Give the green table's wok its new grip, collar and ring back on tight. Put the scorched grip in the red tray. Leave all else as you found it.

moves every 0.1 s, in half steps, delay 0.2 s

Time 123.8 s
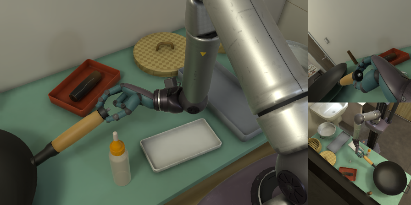C548 R469648376419532451444484581032t515521625i524569626m506569625r490543556l478542550e526552370

Rt500492500i500512500m500510500r500499502l500499501
R506496502t500494500i500510500r500497503l500499503
R521490512t500497500i500506500r500498506l501498506
R541482523r500499504
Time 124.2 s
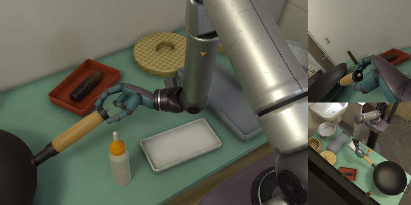C548 R469648376419533451444483581049t515514625i524578626m506578625r490541557l478541552e526552370

R554478533l500500502
R558480539501500498500r500500502l500500502e525484502
R545486541506502487500
R533492541511504474500r500500502
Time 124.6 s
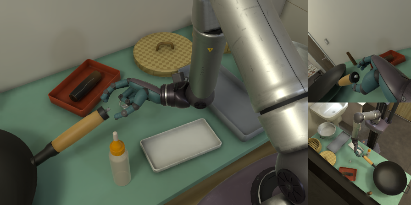C548 R476645381419533452444483581050t515514625i524580626m506579625r490540562l478540556e530550371

R515498541515508463500r500500502l500500502
R505506542517510457500r500500502
R498510544520512454500r500500502
R496512543521512452500l501500501
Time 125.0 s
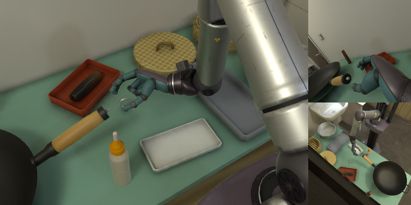C548 R479645387423546456444486582050t515514625i524580626m506579625r490540564l478539558e530545367

R494512542521512452500
R494512542521512452500
R491514544521512452500
R491514544519512451500
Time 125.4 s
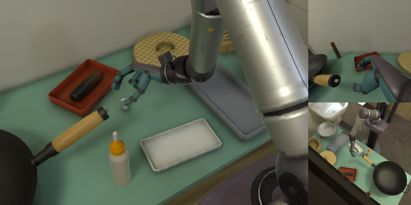C548 R479649394435568466446491584050t515514625i524580626m506579625r490540566l479539560e526538359

R491514544519512450500
R491514544521512450500
R492516542521512450500
R492516542521512452500
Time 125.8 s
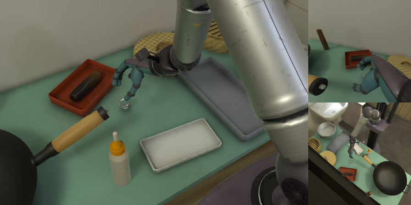C548 R478652402454586477450496587050t515514625i524580626m506579625r490540566l479539560e520533351

R491518539521512452500
R491520537521512452500
R491526533521512452500
R492532529519510456500
